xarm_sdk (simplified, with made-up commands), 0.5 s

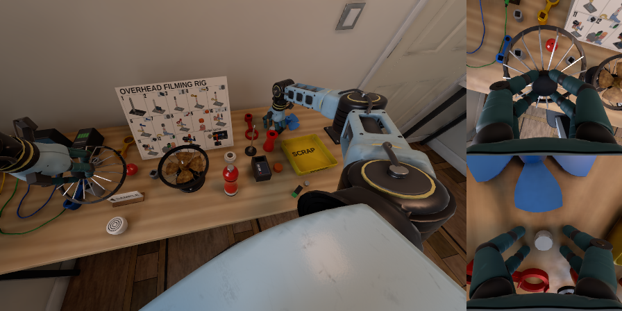R 503 -513 814, 0 0 -100, -100 5 0, 55, tips 18 -36 130, 19 35 131, -19 34 130, -19 -32 131. L 497 196 1038, 37 -3 -93, -10 -100 0, 13, tips 20 14 129, 19 -15 130, -19 -16 130, -19 16 130. Base. Head -31 54. Camera 116 -39 1388, 50 -30 -81, -52 -85 0
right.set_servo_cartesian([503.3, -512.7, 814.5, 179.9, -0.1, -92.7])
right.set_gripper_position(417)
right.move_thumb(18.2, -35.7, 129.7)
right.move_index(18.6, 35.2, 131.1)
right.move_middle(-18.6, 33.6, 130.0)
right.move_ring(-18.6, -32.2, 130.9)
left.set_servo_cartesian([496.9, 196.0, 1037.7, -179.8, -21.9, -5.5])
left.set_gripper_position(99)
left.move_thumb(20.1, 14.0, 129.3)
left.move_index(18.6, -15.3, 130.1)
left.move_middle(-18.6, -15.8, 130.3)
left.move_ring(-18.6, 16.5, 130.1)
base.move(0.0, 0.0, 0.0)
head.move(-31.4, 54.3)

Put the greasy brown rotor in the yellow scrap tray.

right.set_servo_cartesian([502.4, -501.6, 879.5, 182.0, 0.1, -86.9])
right.set_gripper_position(355)
right.move_thumb(18.4, -31.1, 131.1)
right.move_index(18.6, 31.4, 131.7)
right.move_middle(-18.6, 31.3, 131.3)
right.move_ring(-18.6, -32.0, 131.5)
left.set_servo_cartesian([496.9, 195.8, 1038.0, -179.8, -21.9, -5.5])
left.set_gripper_position(0)
left.move_thumb(18.1, -7.4, 118.8)
left.move_index(18.6, 18.5, 109.1)
left.move_middle(-18.6, 19.1, 108.4)
left.move_ring(-18.6, -18.4, 109.2)
base.move(0.0, -0.2, 0.0)
